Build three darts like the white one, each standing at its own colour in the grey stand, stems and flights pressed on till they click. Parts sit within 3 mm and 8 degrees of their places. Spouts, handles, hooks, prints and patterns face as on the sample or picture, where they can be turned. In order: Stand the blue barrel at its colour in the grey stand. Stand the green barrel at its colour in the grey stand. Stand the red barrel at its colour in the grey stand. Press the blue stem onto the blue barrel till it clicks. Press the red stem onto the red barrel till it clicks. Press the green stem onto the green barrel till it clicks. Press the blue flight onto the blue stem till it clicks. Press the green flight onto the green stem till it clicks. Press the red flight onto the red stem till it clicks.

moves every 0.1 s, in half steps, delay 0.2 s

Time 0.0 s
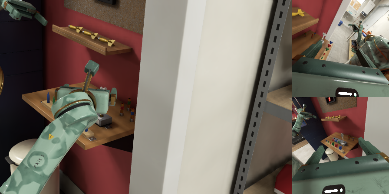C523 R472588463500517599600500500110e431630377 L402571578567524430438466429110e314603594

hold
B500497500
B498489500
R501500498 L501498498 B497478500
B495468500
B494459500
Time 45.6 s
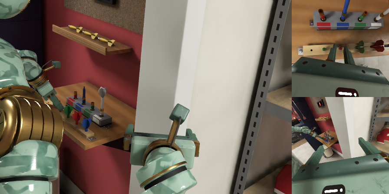C523 R514588414501517599600500499110e473630328 L434646552549584524546499411023e338580542

hold
hold
L501500503500500500494
L501500503500500500477
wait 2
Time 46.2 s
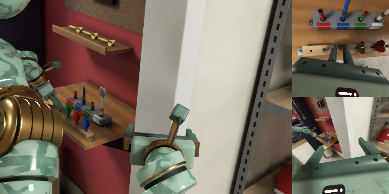C523 R514588414501517599600500499110e473630328 L434646553549584524546499411009e338580542

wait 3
L500488500
L501476503
L506466516500498500500
L514464533500494500500
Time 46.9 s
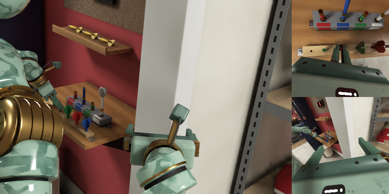C523 R514588414501517599600500499110e473630328 L434645553549584524546499411008e338580542

L523458555500488500500
L529456571500482500500
L532458578501482498500
L531462576503484499500e544502520
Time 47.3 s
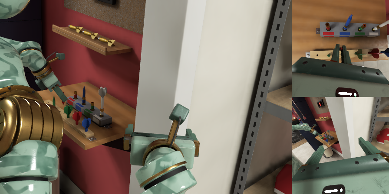C523 R514588414501517599600500499110e473630328 L439636563546584527552499415008e341580544

L524474559502488501500
L518484543502492501500
L508502521
L502510505
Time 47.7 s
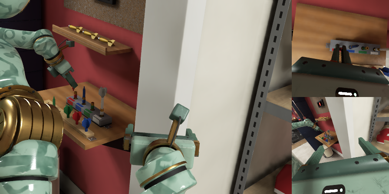C523 R514588414501517599600500499110e473630328 L444630575544584531559499420008e348581548

L498510499
hold
hold
hold
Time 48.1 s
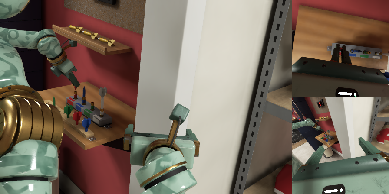C523 R514588414501517599600500499110e473630328 L444632577544584532560499420008e349582548

hold
L500502500
L500504500
L501508498
L499508497
L498508499
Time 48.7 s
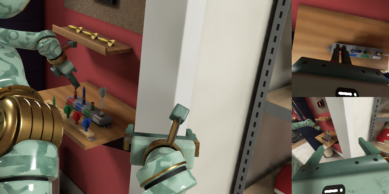C523 R514588414501517599600500499110e473630328 L445633577544584532560499420008e349582548

L498508499
L500510500
L500510500
L500508500
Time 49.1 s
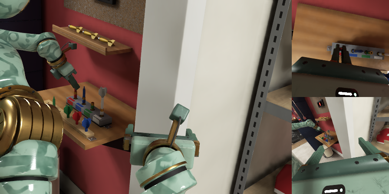C523 R514588414501517599600500499110e473630328 L444635577544584532560499420008e349582548

L498512499
hold
L500512500
hold
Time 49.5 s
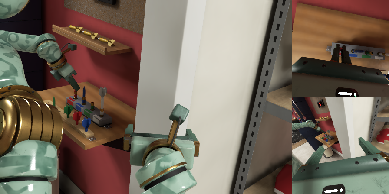C523 R514588414501517599600500499110e473630328 L444635577544584533560499420008e349583548

hold
L499506502
L499502502497500501515
hold
L500498500500500500500
hold
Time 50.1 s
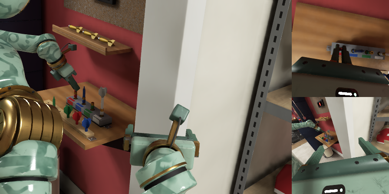C523 R514588414501517599600500499110e473630328 L444636577544584531560499420023e349583548

hold
hold
L495484496
L489470491
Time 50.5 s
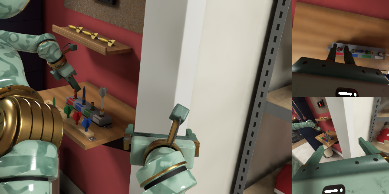C523 R514588414501517599600500499110e473630328 L444636577544584532560499420023e349583548

L476468480
L462478467
L444490450
L432500441
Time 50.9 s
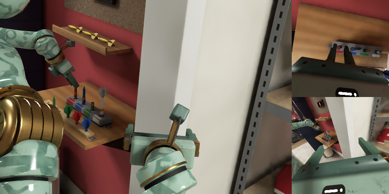C523 R514588414501517599600500499110e473630328 L440630573544584532560499420023e344580546

L433514443
L445526451
L466536469
L483542484
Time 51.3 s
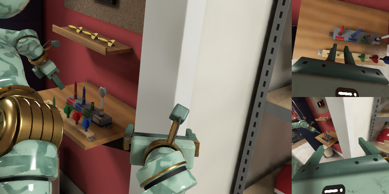C523 R514588414501517599600500499110e473630328 L427633561544584532560499420023e332575538

L499550497
L508550506
L509540509
L506530505501500498500
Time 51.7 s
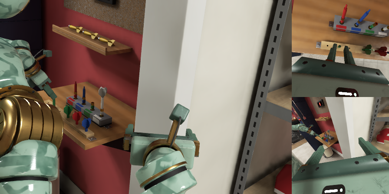C523 R514588414501517599600500499110e473630328 L425641560544584532560499420023e332576539

L504514502
hold
L500500500
hold
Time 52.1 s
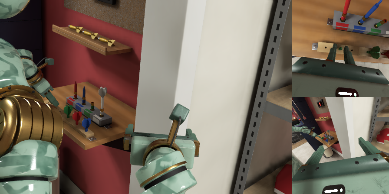C523 R514588414501517599600500499110e473630328 L427646561545583532560499420023e334577540

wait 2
L498498499500500500494
hold
L499500502
hold
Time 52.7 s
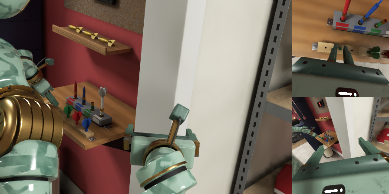C523 R514588414501517599600500499110e473630328 L427646561544584532560499420017e334577540

L500500500500500500483
hold
hold
hold
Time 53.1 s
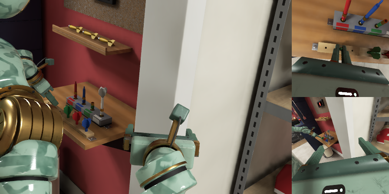C523 R514588414501517599600500499110e473630328 L427646561544583532560499420009e334577540

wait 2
L500488500
L503476499
L518470495500502500500
L539468491500504500500
L563468487500508500500
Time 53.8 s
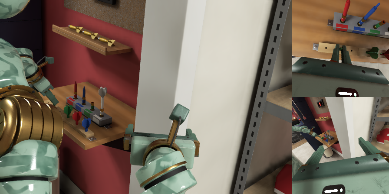C523 R514588414501517599600500499110e473630328 L427643561544584532560499420009e334577540

L584466485500512500500
L592468482500514500500e579524538
L594468481500514500500
L592468482501514498500
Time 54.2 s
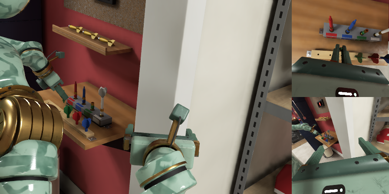C523 R514588414501517599600500499110e473630328 L442637558546584529555499416009e346582547

L587472482501512498500
L568480487501508498500
L546488490
L522500495500502500500
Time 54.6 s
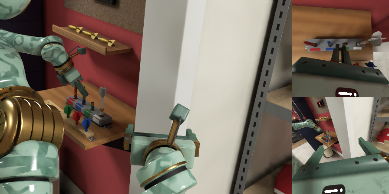C523 R514588414501517599600500499110e474630328 L460631555549584525547499411009e363585552

L505510498
L498512499
hold
hold
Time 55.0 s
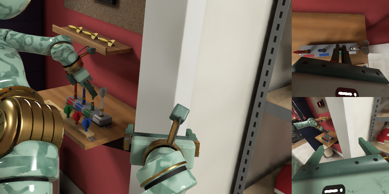C523 R514588414501517599600500499110e474630328 L464632554549584524545499411009e366586552

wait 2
L500500500
L500504500
L500508500
L498510499
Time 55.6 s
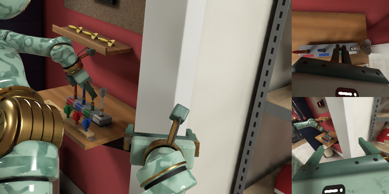C523 R514588414501517599600500499110e474630328 L464633554549584524545499411009e366586552

L498508499
L498508499
L500508500
L500508500
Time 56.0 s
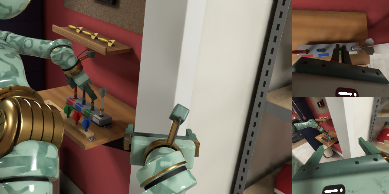C523 R514588414501517599600500499110e474630328 L464635554549584524545499411009e366587552

L500508500
L498510499
L498512499
hold
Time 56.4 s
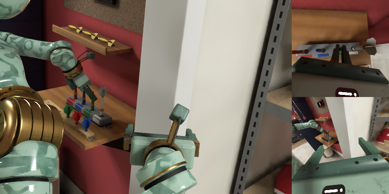C523 R514588414501517599600500499110e474630328 L464635554550583524545499411009e366588552

hold
L500504500
L500500500499500502514
hold
hold
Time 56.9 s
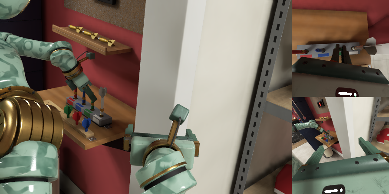C523 R514588414501517599600500499110e473630328 L464635554549584524545499411014e366588552

L498498499
hold
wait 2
L495482498
L488468492500500500515
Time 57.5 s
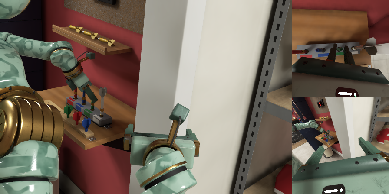C523 R514588414501517599600500499110e474630328 L464635554549584524545499411023e366587552

L478468477
L473480459
L479490435500506500500
L489496418500514500500
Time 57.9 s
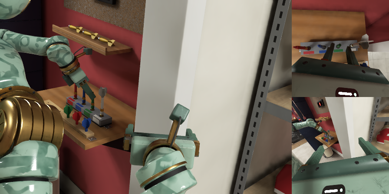C523 R514588414501517599600500499110e474630328 L460630549549584524545499411038e363585552

L501500415500526500500e514498502
L510502421499534502500
L515506428499538502500
L519512434500538500500
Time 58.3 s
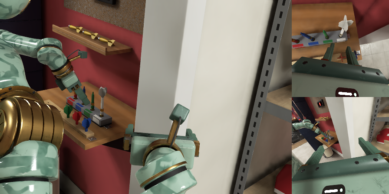C523 R514588414501517599600500499110e473630328 L461630531553584514527500404038e365585552

L518522442500536500500
L516530450500534500500
L509542467498528499500
L504550482498520499500
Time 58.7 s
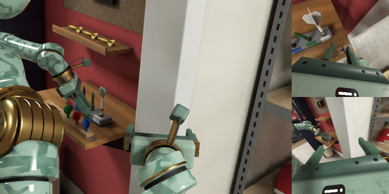C523 R514588414501517599600500499110e473630328 L464635519555584501501500400038e370588553

L501544494500510500500
L499532497
L498516499
hold
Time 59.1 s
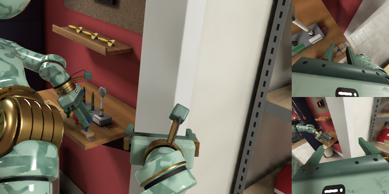C523 R514588414501517599600500499110e473630328 L465643518554584497495500400038e370592552

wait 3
L499500502500500500494
L501500503
hold
hold
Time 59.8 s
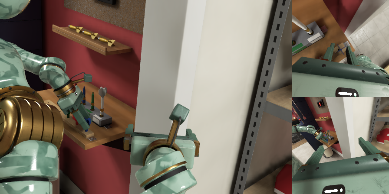C523 R514588414501517599600500499110e473630328 L465644518554584497495499400038e370593552

hold
hold
hold
hold
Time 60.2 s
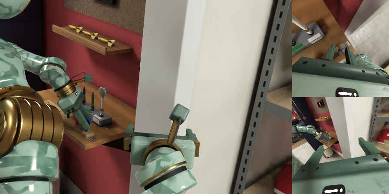C523 R514588414501517599600500499110e473630328 L465644518554584497495500400032e370593552

L500500500500500500468
hold
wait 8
L498490499
L499476502
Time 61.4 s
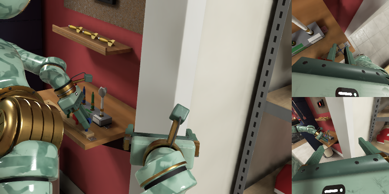C523 R514588414501517599600500499110e473630328 L465644518554584497495500400025e370593552

L496464514
L492460532
L490456557
L485456577
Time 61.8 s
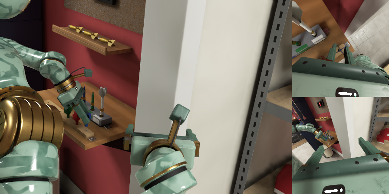C523 R514588414501517599600500499110e473630328 L464638521554584497495500400025e368589552

L482456588
L482456593
L482458593
L482460593
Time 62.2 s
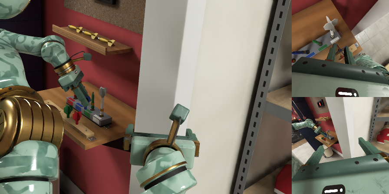C523 R514588414501517599600500499110e473630328 L460627541554584496495499400025e359584551

L482464593e482478496
L482466588
L486474570
L491484549
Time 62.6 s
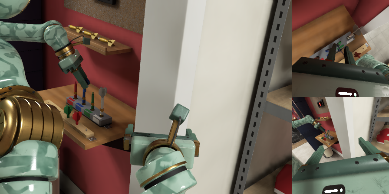C523 R514588414501517599600500499110e473630328 L457621558555584496494499400025e355579550

L496500524
L497512507
L498512499
hold
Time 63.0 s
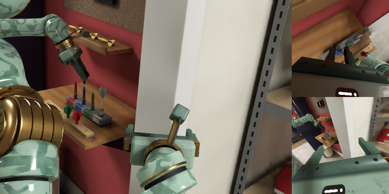C523 R514588414501517599600500499110e473630328 L455620564555584496495499400025e355579550

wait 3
L500500500
L501504498
L501508498
L500510500
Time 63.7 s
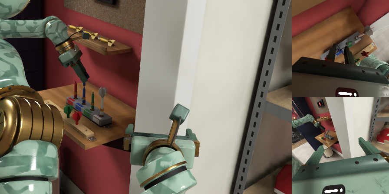C523 R514588414501517599600500499110e473630328 L455621564555584496495499400025e355580550

L500510500
L498510499
L498514499
L500516500
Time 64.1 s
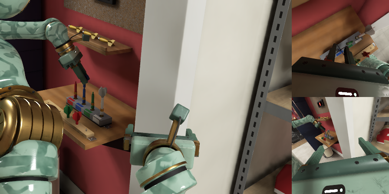C523 R514588414501517599600500499110e473630328 L456623564555584496495499400025e355580550

L500518500
L500520500
L500518500
hold
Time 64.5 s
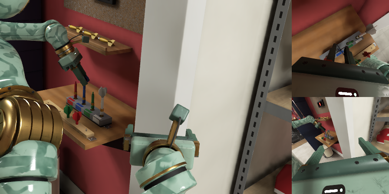C523 R514588414501517599600500499110e473630328 L456624564555583497495500400025e355581550

hold
hold
L498508499
L498502499499500502513
hold
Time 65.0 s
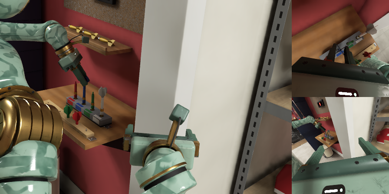C523 R514588414501517599600500499110e473630328 L455624564555583497495500400025e355581550

hold
hold
hold
hold
L500478500
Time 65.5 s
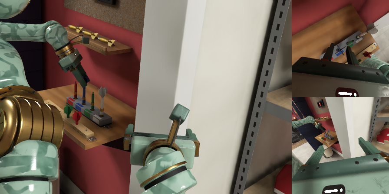C523 R514588414501517599600500499110e473630328 L455625564555584497495499400038e355581550

L498458499
L494448493
L491450487
L484464477
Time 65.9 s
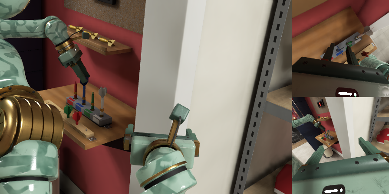C523 R514588414501517599600500499110e473630328 L455617563555584497495500400038e354579550

L476488465
L470514449
L467534437
L470554431
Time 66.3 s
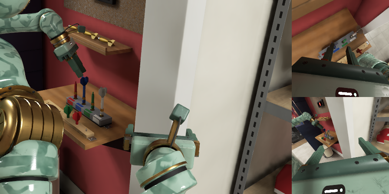C523 R514588414501517599600500499110e473630328 L450616555555584497495500400038e349578548

L474568436
L483580446497502501500
L489584457
L495576473
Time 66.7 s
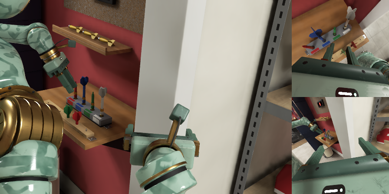C523 R514588414501517599600500499110e473630328 L446628544555584497495500400038e343579545

L497560488
L499544497
L498530499
L500514500
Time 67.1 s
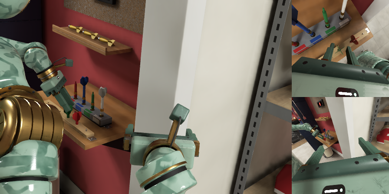C523 R514588414501517599600500499110e473630328 L445642540554584496494499400038e344582546

hold
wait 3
L498500499500500500462
hold
hold
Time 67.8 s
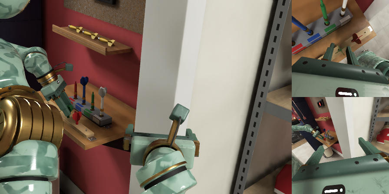C523 R514588414501517599600500499110e473630328 L445644540554584496494499400038e344583546

hold
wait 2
L500486500
L502472501
L512456508
